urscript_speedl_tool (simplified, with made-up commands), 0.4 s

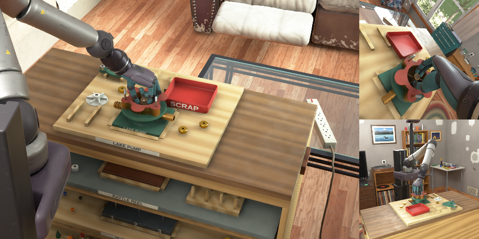R -72 1014 1459, 4 100 0, 98 -4 17, 20, tips 15 29 125, 23 65 125, 7 63 124, -10 40 67, -21 39 60. Camera 1107, 2 60 80, 100 -3 0

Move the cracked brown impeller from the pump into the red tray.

speedl(in_tool([0.003, 0.002, 0.002, 0.00, 0.00, 0.00]), a=5)
rq_move(239)
set_thumb([0.002, 0.032, -0.009])
set_index([-0.001, -0.013, -0.004])
set_middle([-0.002, -0.016, -0.007])
set_ring([0.000, 0.000, -0.003])
set_little([0.000, 0.001, -0.002])
